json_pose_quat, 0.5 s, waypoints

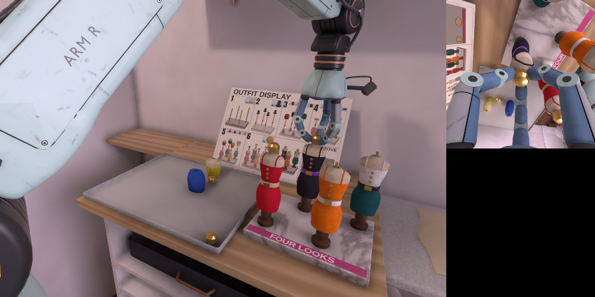R 429 -390 211, -1 1 -100, -85 53 1, 19, tips 0 -18 145, 16 9 146, -14 9 145. Base. Camera -143 -244 385, 93 11 -36, 13 -99 3
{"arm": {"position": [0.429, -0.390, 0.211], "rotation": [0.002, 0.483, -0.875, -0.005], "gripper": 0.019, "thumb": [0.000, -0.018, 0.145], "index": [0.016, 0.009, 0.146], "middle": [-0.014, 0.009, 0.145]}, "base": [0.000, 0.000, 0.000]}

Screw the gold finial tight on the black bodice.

{"arm": {"position": [0.429, -0.390, 0.212], "rotation": [0.003, 0.508, -0.861, -0.005], "gripper": 0.026, "thumb": [0.000, -0.021, 0.145], "index": [0.019, 0.011, 0.146], "middle": [-0.018, 0.011, 0.145]}}
